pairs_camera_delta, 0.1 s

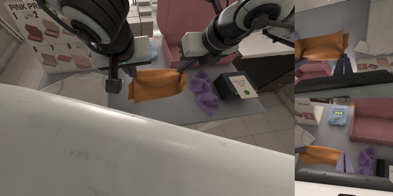R 128 -115 402, -14 9 99, 98 -12 15, 3. L -53 -92 389, 3 7 100, -99 14 2, 5. Base. Head 15 62. Camera 1263, 0 -47 -88

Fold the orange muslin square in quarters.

R: position x=-7 y=+25 z=-7 rotation rx=-8.3 ry=+0.9 rz=-0.4 grip=+3 | L: position x=-8 y=+26 z=-7 rotation rx=-8.5 ry=+1.3 rz=-0.7 grip=+2 | base forward=+0 left=+0 turn_left=+0.0
